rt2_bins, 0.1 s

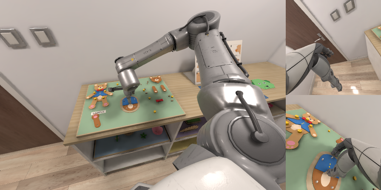R 564 -252 41, 1 -1 -100, 89 -46 1, 55, tips 13 15 134, 25 86 136, 7 87 135, -11 44 71. L 564 369 334, 0 0 -100, -100 0 0, 104, tips 9 10 133, 25 -112 135, 6 -113 135, -11 -113 131. Base. Head -35 42. Camera 123 -47 499, 61 -43 -67, -57 -82 0

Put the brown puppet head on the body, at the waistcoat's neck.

0 129 125 135 129 128 124 111 128 125 128 128 130 128 128 130 128 128 128 128 128 128 128 128 128 128 0 128 128 128 128 128 128 128 128 128 128 128 128 128 128 128 128 128
